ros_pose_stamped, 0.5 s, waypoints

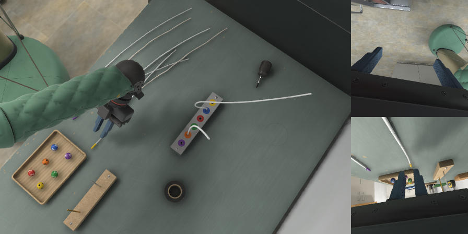R 705 119 49, 6 -69 -72, 100 8 0, 18. L 153 641 321, 0 0 -100, 0 -100 0, 110. Camera 1042 65 1135, -19 21 -96, 71 71 2
right_pose: {position: {x: 0.7054, y: 0.1185, z: 0.0491}, orientation: {x: 0.628, y: 0.682, z: -0.253, w: 0.276}}
right_gripper: {position: 0.0180}
left_pose: {position: {x: 0.1530, y: 0.6412, z: 0.3208}, orientation: {x: 1.000, y: 0.000, z: -0.001, w: 0.001}}
left_gripper: {position: 0.1100}

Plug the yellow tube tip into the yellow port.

right_pose: {position: {x: 0.7109, y: 0.0977, z: 0.0155}, orientation: {x: 0.631, y: 0.680, z: -0.254, w: 0.274}}
left_pose: {position: {x: 0.1535, y: 0.6411, z: 0.3207}, orientation: {x: 1.000, y: 0.000, z: -0.001, w: 0.002}}
